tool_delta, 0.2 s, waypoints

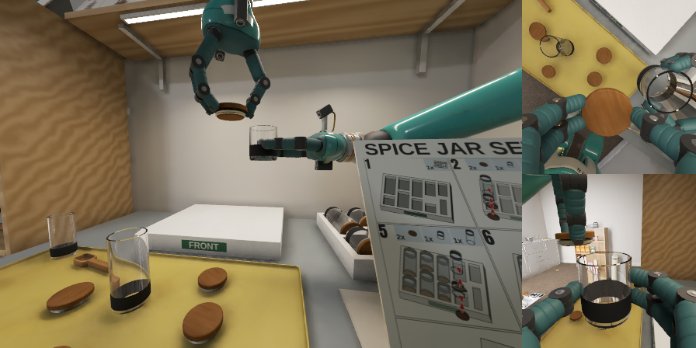R 11 -28 334, -99 -1 -14, -14 0 99, 44, tips 0 -34 145, 12 27 147, -12 27 146. L -46 -86 282, -2 100 -1, 89 3 46, 43, tips 0 30 145, 12 -31 146, -12 -31 146. Base. Camera 236, 0 8 100, 100 0 0

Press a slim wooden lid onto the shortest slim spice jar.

R500500500500500500485t500539483i500467487m500467487 L492547479500500499485t500462482i500532489m500532489 B500500500
